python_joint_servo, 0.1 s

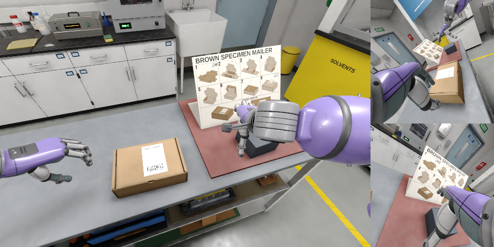R joints 61 73 -58 138 25 -87 88, 423 -285 167, 12 -6 -99, 90 -42 14, 96, tips 15 -36 106, 21 130 107, 4 131 108, -12 131 105. L joints 69 76 -62 119 103 -37 -36, 424 177 179, 12 -23 -97, -44 86 -26, 42, tips 15 -19 125, 21 -75 126, 4 -75 126, -12 -76 122. Torso joints 470. Base. Head -17 46. Camera 144 -24 560, 67 -21 -72, -30 -96 0
right.servo_j([1.070, 1.273, -1.005, 2.414, 0.430, -1.519, 1.536])
right.gripper.move(0.096)
right.move_thumb(0.015, -0.036, 0.106)
right.move_index(0.021, 0.130, 0.107)
right.move_middle(0.004, 0.131, 0.108)
right.move_ring(-0.012, 0.131, 0.105)
left.servo_j([1.206, 1.318, -1.079, 2.079, 1.802, -0.642, -0.630])
left.gripper.move(0.042)
left.move_thumb(0.015, -0.019, 0.125)
left.move_index(0.021, -0.075, 0.126)
left.move_middle(0.004, -0.075, 0.126)
left.move_ring(-0.012, -0.076, 0.122)
torso.move(0.470)
base.move(0.000, 0.000, 0.000)
head.move(-0.301, 0.800)

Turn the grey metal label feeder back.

finish()
